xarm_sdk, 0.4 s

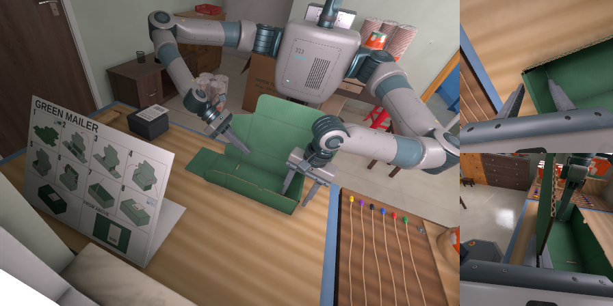R 516 -95 73, 0 86 -50, 100 1 0, 3. L 614 115 46, 0 0 -100, -19 -98 0, 62. Base. Camera 1110 28 585, -71 -22 -67, -40 91 13
right.set_servo_cartesian([516.4, -94.8, 73.5, 179.9, -59.7, 90.5])
right.set_gripper_position(17)
left.set_servo_cartesian([614.3, 115.1, 45.8, -179.9, -0.1, -11.0])
left.set_gripper_position(411)
base.move(0.0, 0.0, 0.0)

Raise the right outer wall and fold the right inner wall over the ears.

right.set_servo_cartesian([517.3, -95.4, 71.8, 180.2, -59.8, 89.5])
right.set_gripper_position(4)
left.set_servo_cartesian([581.0, 115.5, 40.1, -179.9, -0.1, 2.6])
left.set_gripper_position(410)
base.move(0.0, -0.1, 0.0)
